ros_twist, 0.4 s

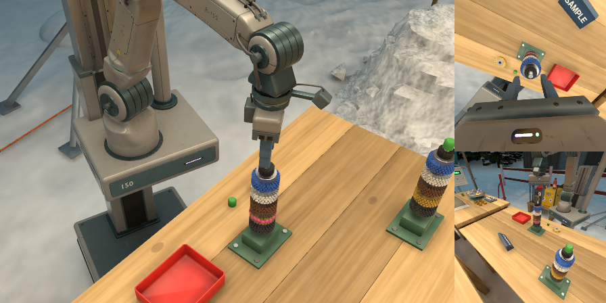R 526 131 274, -1 0 -100, 76 -66 -1, 44. Camera 1070 -262 869, -65 37 -67, 49 87 0

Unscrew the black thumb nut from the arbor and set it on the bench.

twist: {linear: {x: 0.004, y: 0.001, z: -0.073}, angular: {x: 0.00, y: 0.01, z: -0.04}}
gripper: {position: 0.042}
